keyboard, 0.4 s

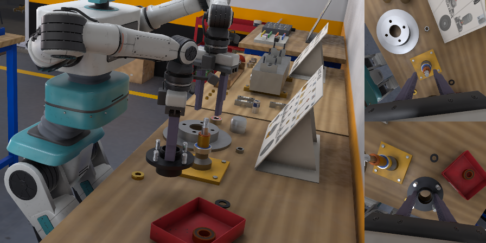R 22 498 1134, 0 100 0, -3 0 -100, 56. L 120 437 1316, 0 100 0, 85 0 -53, 54. Base. Camera 625, 4 35 94, 99 -10 0

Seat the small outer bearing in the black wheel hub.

R> d27 r68 w49 q11 x14 L> d15 f5 w87 z8
